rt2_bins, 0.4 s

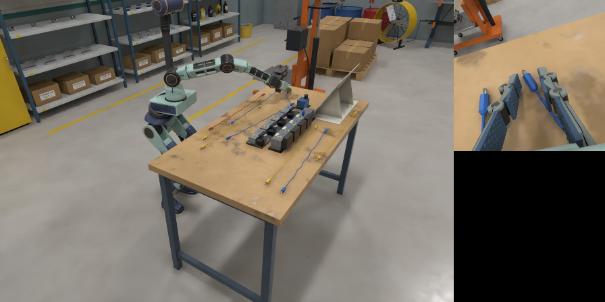R 656 560 27, 19 84 -51, 97 -22 0, 30. Base. Camera 1185 -1739 944, -35 77 -53, 92 40 -2

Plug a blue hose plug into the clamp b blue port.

0 129 132 120 128 128 128 199 128 128 128
